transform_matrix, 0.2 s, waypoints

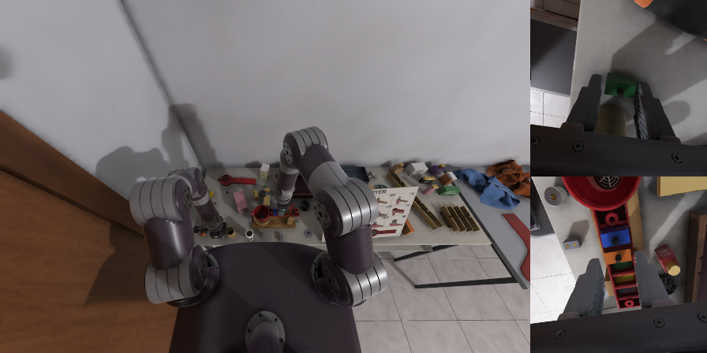R 369 -75 919, 0 0 -100, 100 0 0, 36. L 293 231 785, 0 0 -100, 100 8 0, 38. Base. Head 0 56. Camera 14 1 1732, 56 0 -83, 0 -100 0
right matrix: -0.003 1.000 0.004 0.369 1.000 0.003 -0.002 -0.075 -0.002 0.004 -1.000 0.919; gripper: 0.036
left matrix: -0.078 0.997 0.001 0.293 0.997 0.078 0.003 0.231 0.003 0.001 -1.000 0.785; gripper: 0.038
base: 0.000 0.000 0.000
head: -0.001 0.978

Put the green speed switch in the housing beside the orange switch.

right matrix: -0.003 1.000 0.004 0.368 1.000 0.003 -0.003 -0.075 -0.003 0.004 -1.000 0.918
left matrix: -0.070 0.998 -0.001 0.292 0.998 0.070 0.003 0.231 0.003 0.000 -1.000 0.785; gripper: 0.025
